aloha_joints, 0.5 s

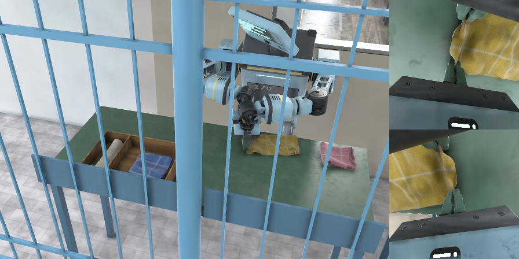R joints 127 31 -94 118 89 -83 72, 439 -86 26, 6 5 -100, 25 -97 -3, 4. L joints 124 -2 -93 67 96 -91 -97, 533 -60 24, -7 2 -100, -25 97 3, 3. Torso joints 336. Base. Camera 2028 119 1170, -79 -22 -58, -27 96 0
[2.165, -0.034, -1.617, 1.167, 1.679, -1.584, -1.693, 0.02, 2.212, 0.549, -1.649, 2.054, 1.560, -1.455, 1.253, 0.04, 0.336, 0.000, 0.000, 0.000]

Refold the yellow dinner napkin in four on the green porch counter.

[2.204, 0.020, -1.581, 1.239, 1.698, -1.628, -1.687, 0.00, 2.253, 0.493, -1.600, 2.024, 1.626, -1.499, 1.290, 0.06, 0.336, 0.000, 0.000, 0.000]
